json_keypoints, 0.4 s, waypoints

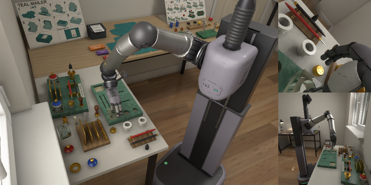R 359 -313 78, 0 0 -100, 46 89 0, 60, tips 13 3 105, 20 75 105, 5 75 105, -8 34 55. Base. Camera 880 254 854, -58 -49 -65, -68 73 6
{"arm": {"points": [359.0, -312.6, 198.5, 341.0, -348.4, 78.6, 377.7, -277.7, 78.4], "thumb": [13.0, 2.9, 104.8], "index": [20.0, 75.2, 105.2], "middle": [5.3, 75.3, 105.4], "ring": [-8.5, 33.8, 55.1]}, "base": [0.0, 0.0, 0.000]}

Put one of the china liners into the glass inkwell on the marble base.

{"arm": {"points": [359.7, -240.3, 192.3, 336.6, -265.0, 72.3, 383.3, -216.8, 72.2], "thumb": [13.0, 12.5, 104.8], "index": [20.0, 68.6, 105.2], "middle": [5.3, 69.7, 104.4], "ring": [-8.5, 33.5, 54.3]}, "base": [0.1, -0.1, 0.000]}
